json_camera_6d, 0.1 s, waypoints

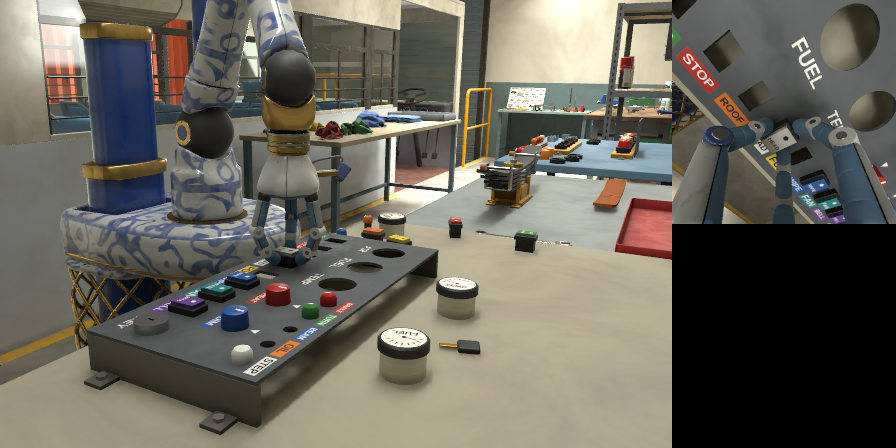R -69 43 874, -2 96 26, 0 26 -96, 27, tips 0 -22 146, 17 10 146, -19 10 147. Base. Camera 322, 1 -97 -24
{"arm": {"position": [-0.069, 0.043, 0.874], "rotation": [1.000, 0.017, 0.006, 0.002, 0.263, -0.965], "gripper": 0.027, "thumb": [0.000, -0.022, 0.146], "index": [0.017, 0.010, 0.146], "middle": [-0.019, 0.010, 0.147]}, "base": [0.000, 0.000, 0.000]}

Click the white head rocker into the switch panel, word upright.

{"arm": {"position": [-0.069, 0.046, 0.874], "rotation": [1.000, 0.016, 0.005, 0.001, 0.263, -0.965], "gripper": 0.013, "thumb": [0.000, -0.022, 0.146], "index": [0.017, 0.009, 0.146], "middle": [-0.018, 0.009, 0.146]}, "base": [0.000, 0.000, 0.000]}
